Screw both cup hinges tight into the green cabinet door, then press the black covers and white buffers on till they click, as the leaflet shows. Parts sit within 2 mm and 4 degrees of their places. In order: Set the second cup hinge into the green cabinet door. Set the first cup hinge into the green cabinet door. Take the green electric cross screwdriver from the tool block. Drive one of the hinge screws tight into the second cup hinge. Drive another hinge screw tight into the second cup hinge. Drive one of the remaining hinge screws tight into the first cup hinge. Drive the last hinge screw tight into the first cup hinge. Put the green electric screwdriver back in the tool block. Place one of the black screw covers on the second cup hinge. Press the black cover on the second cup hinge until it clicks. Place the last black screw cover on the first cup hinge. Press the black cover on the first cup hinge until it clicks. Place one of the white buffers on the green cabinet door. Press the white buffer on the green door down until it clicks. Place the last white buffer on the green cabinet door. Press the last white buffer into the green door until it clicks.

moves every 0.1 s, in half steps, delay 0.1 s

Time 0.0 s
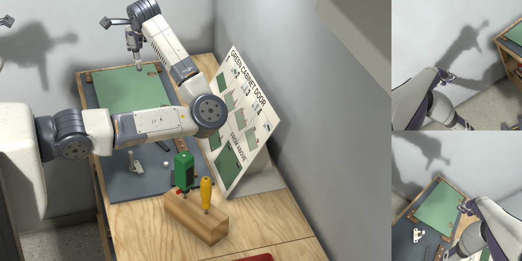C537 R457742657500600500473500596096t515488623i521606624m504606625r487607622l472604602e508740582 L350744652500600500527500404096t515512623i521394624m504394625r487393622l472396602e281711596

hold
B500500498
B501500492
B502500484
B504500475
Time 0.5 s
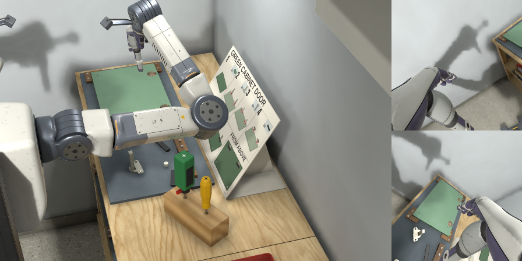C537 R459741656500600500475500597096t515488623i521606624m504606625r487607622l472604602e508740581 L352743652500600500526500403096t515512623i521394624m504394625r487393622l472396602e281711597

B505500467
B506500460
B507501453
B509501446
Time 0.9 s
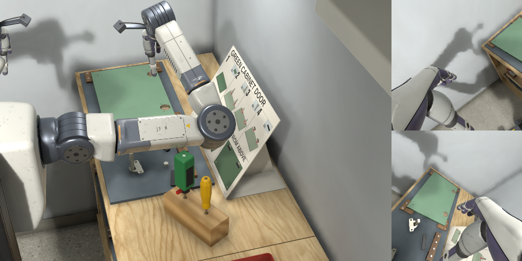C537 R472742649500600500484500599096t515488623i521606624m504606625r487607622l472604602e513741571 L365744657500600500516500401096t515512623i521394624m504394625r487393622l472396602e288711607

B510501439
B511502432
B512503428
B513503424
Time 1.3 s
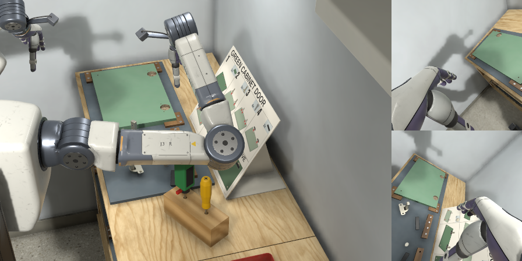C537 R494742632500600500505500600096t515488623i521606624m504606625r487607622l472604602e518741545 L391744661500600500495500400096t515512623i521394624m504394625r487393622l472396602e307711630

B514504419
B514506416
B514507415
B513507414
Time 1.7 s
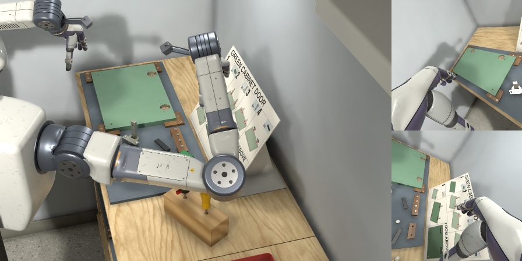C537 R512742611500600500526500597096t515488623i521606624m504606625r487607622l472604602e518741524 L417744661500600500474500403096t515512623i521394624m504394625r487393622l472396602e325711646

B513508413
B513509413
B512510414
B511510416
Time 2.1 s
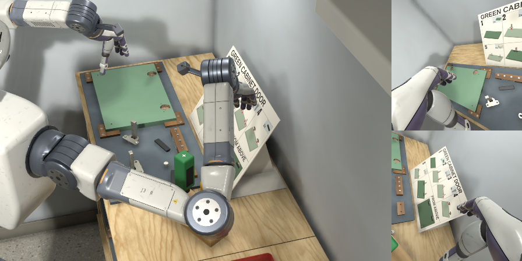C537 R525742580500600500549500587096t515488623i521606624m504606625r487607622l472604602e509741495 L445744652500600500451500413096t515512623i521394624m504394625r487393622l472396602e353711661

B510510418
B508510423
B507510426
B507509432
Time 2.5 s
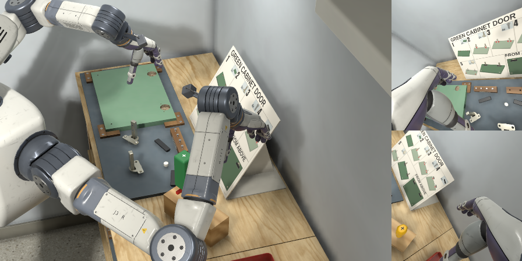C537 R528742546500600500570500572096t515488623i521606624m504606625r487607622l472604602e489741465 L470744636500600500430500428096t515512623i521394624m504394625r487393622l472396602e387711668

B506509437
B504509443
B503507450
B503506457
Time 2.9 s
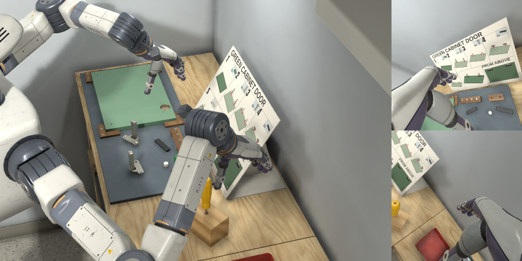C537 R525742526500600500580500560096t515488623i521606624m504606625r487607622l472604602e476741453 L481744624500600500420500440096t515512623i521394624m504394625r487393622l472396602e402711668

B502505464
B501504473
B501502481
B500501489
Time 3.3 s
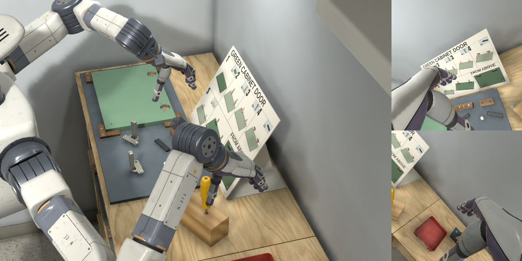C537 R521742513500600500585500552096t515488623i521606624m504606625r487607622l472604602e463741444 L488743615500600500415500448096t515512623i521394624m504394625r487393622l472396602e415711666

hold
hold
hold
hold
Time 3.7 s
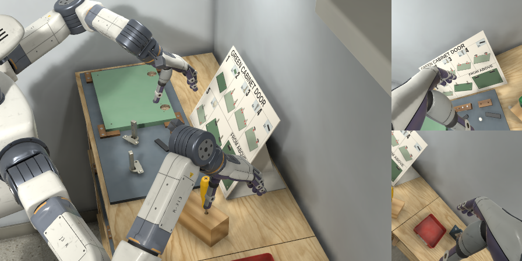C537 R521742512500600500586500551096t515488623i521606624m504606625r487607622l472604602e462740443 L488743614500600500414500449096t515512623i521394624m504394625r487393622l472396602e416711666

hold
hold
hold
Li499500500m500505500r500501500
Li497500500m500529496r500518501l500505503
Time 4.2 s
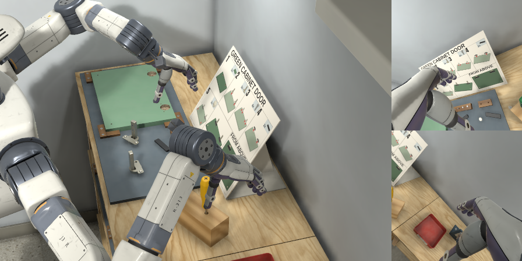C537 R521742512500600500586500551096t515488623i521606624m504606625r487607622l472604602e462740443 L488743614500600500414500449096t515512623i521394624m504394625r487393622l472396602e416711666

Li496500500m501554477r501548490l503533506
Li495500500m502553460r502563461l507560489
Lm502532455r502545449l507558460
Lm501511470r501519459l502531454
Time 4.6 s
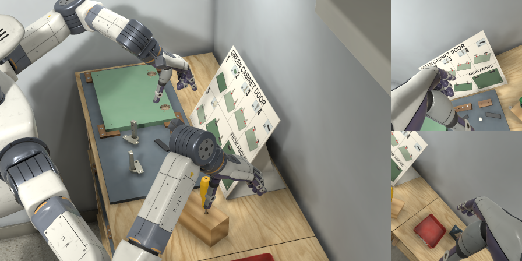C537 R521742512500600500586500551096t515488623i521606624m504606625r487607622l472604602e462740443 L488744614500600500414500449077t515512623i517395624m505445604r488441611l476430608e416711666

Ll501506468
Lr501501496l501499491
Lr501500498l501500498
Lt500499501i500502501r500500496l501500498
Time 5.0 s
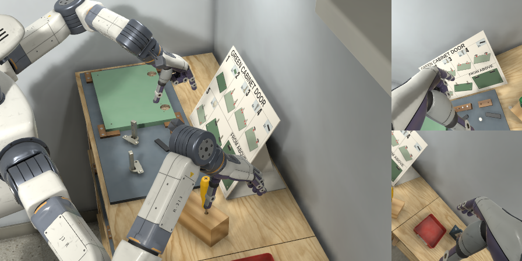C537 R521742512500600500586500551096t515488623i521606624m504606625r487607622l472604602e462740443 L488744614500600500414500449072t515512623i515395624m506456575r490460570l479461562e416711666

L492508501498508498500t500488502i500517502
L483522505496520499500t500488501l500500498
L469542511493538497500t500486501i500513500
L458558517489554496500t500492500i500509499
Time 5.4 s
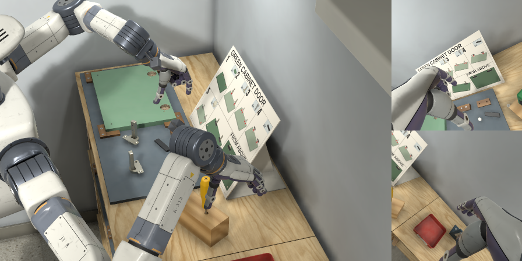C537 R521742512500600500586500551096t515488623i521606624m504606625r487607622l472604602e462740443 L486746614501600498410500456055t515503624i515411626m506456574r490460566l479461560e414712668

L449570521487564496500i500511500
L444574519486568498500t500498498i500512500
L444576517486570500500t500492499i500505500e408576559
L446578517484572501500t500489500i500504500e410568547
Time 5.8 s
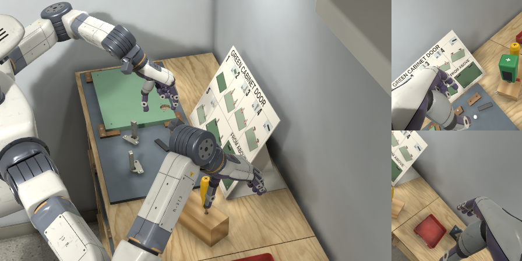C537 R521741512500600500586500551096t515488623i521606624m504606625r487607622l472604602e462741443 L477759617500600490400500496041t515495624i515423625m506456574r490460566l479461560e401726682

L448578519484572503500t500488500e419568536
L450578518485572505500t500497500i500506499e435566523
L452580518485572507500t501485498i502519496m500500497r500499498l500499498
L454580516487572508500t500496499i500505499m501500500r500499500l501500500
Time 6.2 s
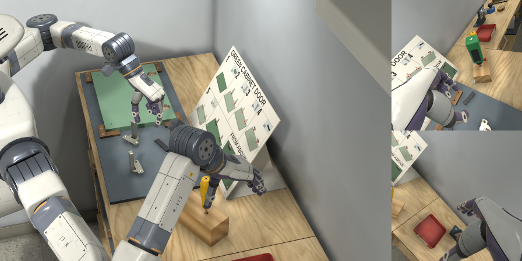C537 R521742512500600500586500551096t515488623i521606624m504606625r487607622l472604602e462741443 L466774620492598482410500543028t515485624i515427625m506457574r490460566l479461559e385739689

L456578515489570508500t501482497i501513497m500500498r500499498l500500498
L456578513489570510500t499504501i498488502m500500502r500500501l500500501
L461574512491564510500i499490502l500500501
L471564509493554509500
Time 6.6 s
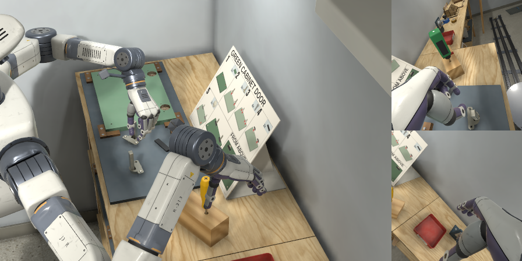C537 R521742512500600500586500551096t515488623i521606624m504606625r487607622l472604602e462740443 L456791624476595483442500581020t515477624i515429625m506457574r490460566l478461559e383752688

L481550505495542507500
L488538502497532507500
L494522501499518504500
L498510500500508502500
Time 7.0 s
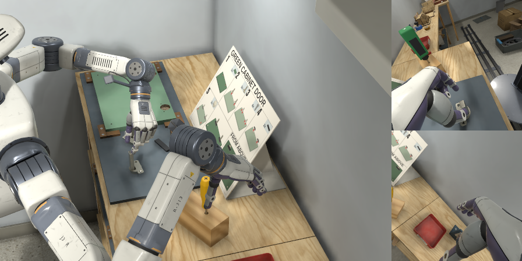C537 R521742512500600500586500551096t515488623i521606624m504606625r487607622l472604602e462740443 L453798624469594486461500592025t515481624i515425625m506457574r490460566l479461560e386756686

hold
L500500500
hold
L500504500t500494500i500505500
L502518502
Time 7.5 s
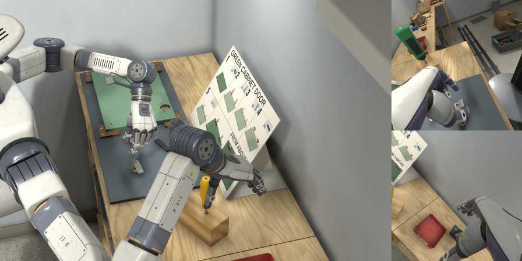C537 R521742512500600500586500551096t515488623i521606624m504606625r487607622l472604602e462740443 L453799624468594487463500593024t515480624i515426626m506457574r490460566l479461560e387757685

L502534502t500494500i500505500e500508498
L502544502t500495500i500505500
L500544502t500496500i500505500
L500538500t500496500i500506500
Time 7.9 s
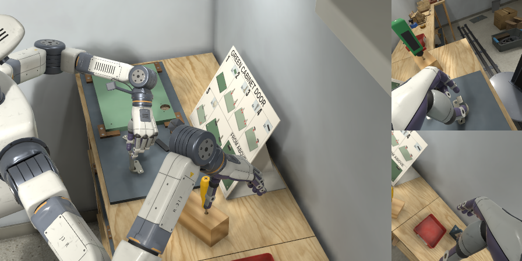C537 R521742512500600500586500551096t515488623i521606624m504606625r487607622l472604602e462740443 L453805625468594487462500593015t515474624i515431626m506457574r490460566l479461560e387758685

L500528500t500496500i500506500
L500516500t500495500i500506500
Li500506500
Lt500495500i501506500
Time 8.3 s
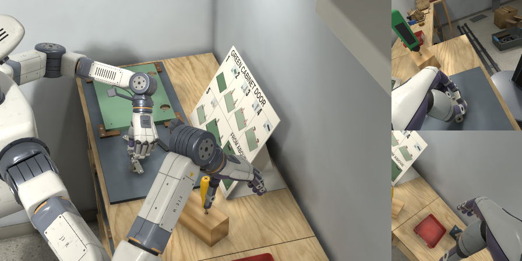C537 R521742512500600500586500551096t515488623i521606624m504606625r487607622l472604602e462740443 L453810625468594487462500593007t515469625i515438626m506457574r490460566l479461560e387761684

Lt500498499i500503499
Lt500494498i501506498m500500498r500500499l500500499
Lt501491497i502509496m500500497r500500497l501500497
hold
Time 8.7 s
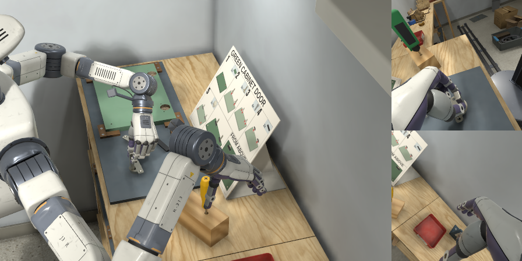C537 R521742512500600500586500551096t515488623i521606624m504606625r487607622l472604602e462740443 L453810625468594487462500593005t515468624i516440626m506456574r490460566l478461559e387761684

L500484502500494500500t501490497i501509497m500500497r500500497
L501460504500482500500m500500497r500500497l501499498
L501432520500464500500t501491498m500500497l501500498
L501414540500446500500m500500497r500500497l500500498
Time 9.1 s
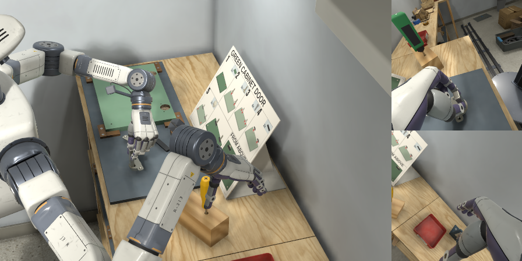C537 R521742512500600500586500551096t515488623i521606624m504606625r487607622l472604602e462740443 L453806625469594485456500590004t515467624i516440625m506456570r490460562l479460556e385760685

L501412569500434500500m500500497r500500497l500500498e419446538
L501422591500428500500
L504440609500426500500m500500497r500499497l500499498
L505456617500426500500
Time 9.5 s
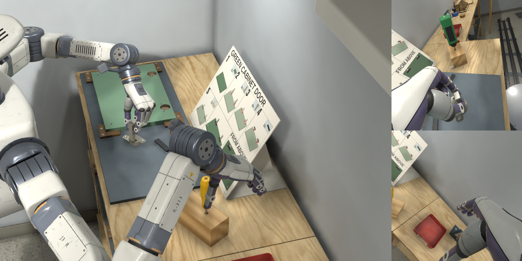C537 R521742512500600500586500551096t515488623i521606624m504606625r487607622l472604602e462741443 L454790639479594474422500563005t515468624i516441625m506456567r490460559l479460553e371751691

L506470623500426500500
L504478625500426500500m500499498r500499499l500499499
L504488625500426500500
L504492625500426500500
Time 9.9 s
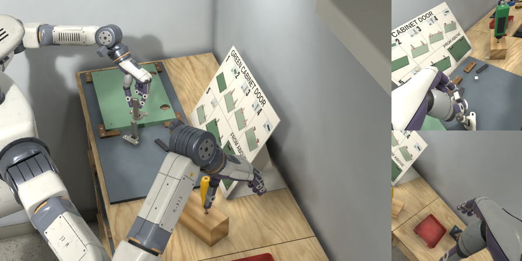C537 R521742512500600500586500551096t515488623i521606624m504606625r487607622l472604602e462741443 L456784665496594466401500512005t515468624i516441625m506455564r490459557l478459552e353744694

L504498625500426500500m500500499r500499499l500499499e455478499
L504502625502426500500
L504506623502426500500
L504510623502426500500
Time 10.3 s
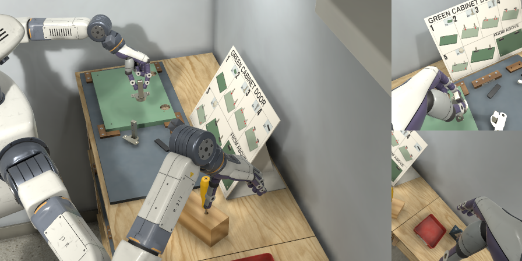C537 R521742512500600500586500551096t515488623i521606624m504606625r487607622l472604602e462740443 L457784689512594468407500464005t515468624i516440625m506455563r490458556l478458551e346741694

L506512623500424500500
L505516621500426502500
L507518620500424502500
L507522618502424502500
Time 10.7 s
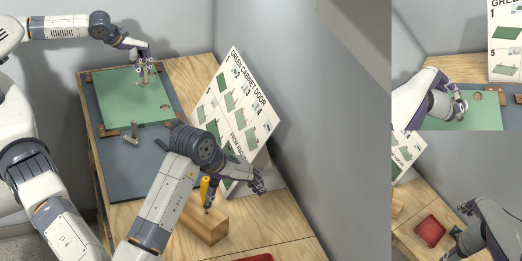C537 R521742512500600500586500551096t515488623i521606624m504606625r487607622l472604602e462740443 L459786710525594475431499428005t515468624i516440625m506455563r490458556l478458551e346741694

L507524616502426500500e547510502
L507528618502426502500e563510502
L509530618500426502500e573512498
L510534614500426502500e586516494
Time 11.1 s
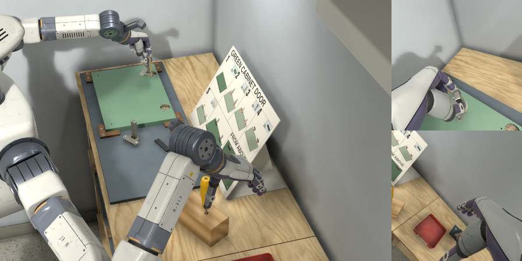C537 R521742512500600500586500551096t515488623i521606624m504606625r487607622l472604602e462740443 L460791734533594490473499404005t515468624i516440625m506455563r490458556l478458551e354743694

L508534602502432502500e589518489
L508534586502440502500e589514486
L506532562502454502500
L504528540502466502500
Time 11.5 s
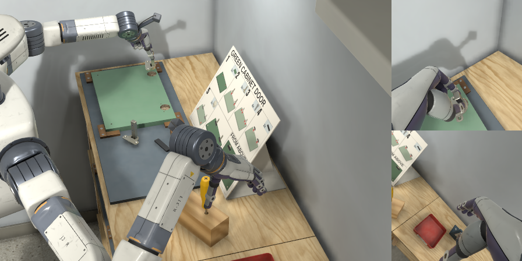C537 R521742512500600500586500551096t515488623i521606624m504606625r487607622l472604602e462740443 L462797753535594504516499401005t515468624i516440625m506455563r490458556l478458551e370746692

L503520520500480502500
hold
L502502500500498500500
L500500500
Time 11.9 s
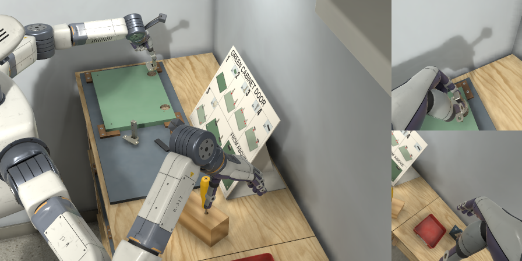C537 R521742512500600500586500551096t515488623i521606624m504606625r487607622l472604602e462740443 L462800757533594508527499404005t515468624i516440625m506455563r490458556l478458551e379748690

hold
hold
L500512498498500502500
L500522498496500503500
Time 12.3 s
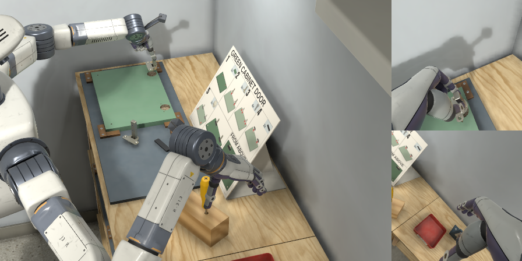C537 R521742512500600500586500551096t515488623i521606624m504606625r487607622l472604602e462740443 L462800757533594509527499404005t515468624i516440625m506455563r490458556l478458551e379748690

L500532498496500503500
L500530500
L500530500
L500524500
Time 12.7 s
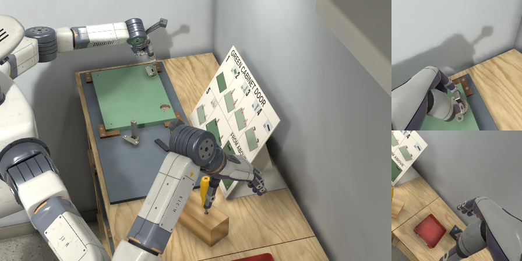C537 R521742512500600500586500551096t515488623i521606624m504606625r487607622l472604602e462740443 L462807757532595507527498404005t515468624i516440625m506455563r490458556l478458551e381750689

L500514500
L500506500
hold
hold
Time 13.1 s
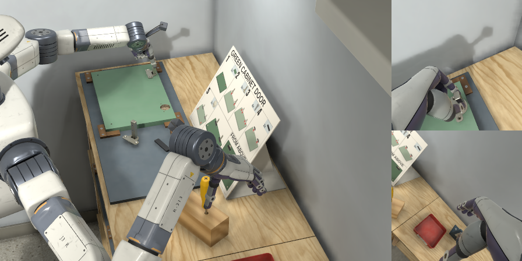C537 R521742512500600500586500551096t515488623i521606624m504606625r487607622l472604602e462740443 L462809757532595507527498404005t515468624i516441625m506455563r490458556l478458551e381751689

Lt501493498i501506498
Lt500498499i500502499
Lt500501500i500499500
Lt500503500i500497500
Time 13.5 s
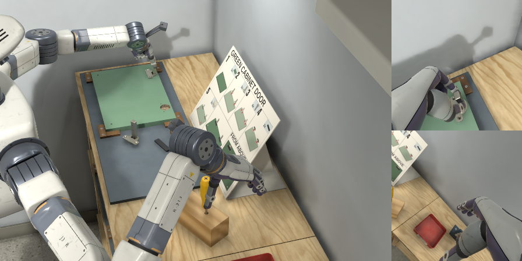C537 R521742512500600500586500551096t515488623i521606624m504606625r487607622l472604602e462740443 L462809757532595507527498404006t515468624i516440625m506455563r490458556l478458551e381751689

L500500500t500505500i500495500
Lt500510500i499490500m500502503r500500503l501502502
Lt500507500i499492500m500501507r500501504l501503504
Lt500503500m500501505r500502507l500502504
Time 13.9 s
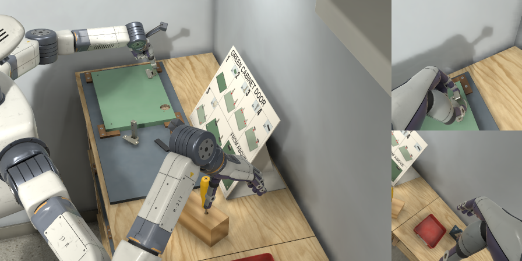C537 R521742512500600500586500551096t515488623i521606624m504606625r487607622l472604602e462740443 L462809757532595507527498404016t515476624i515432625m506456564r490458558l478459552e381751689

Li500499500m500500506l500501503
Lm500500502r500500504
Lm500500502r500500502l500500502
Lm500500502r500500502
L500498500
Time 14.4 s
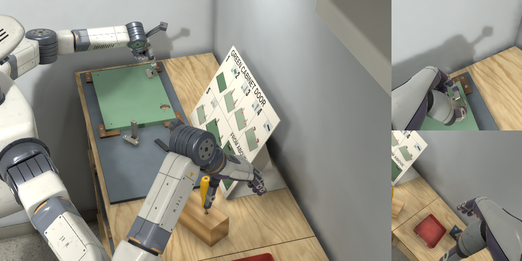C537 R521742512500600500586500551096t515488623i521606624m504606625r487607622l472604602e462740443 L462809757532595507527498404018t515477624i515429625m507457571r490459564l478461556e381751689

Lm500500502r500500502l501500502
Lm500500502
hold
Ll500500501
Lm500499501
L500492500t500503500i500498500
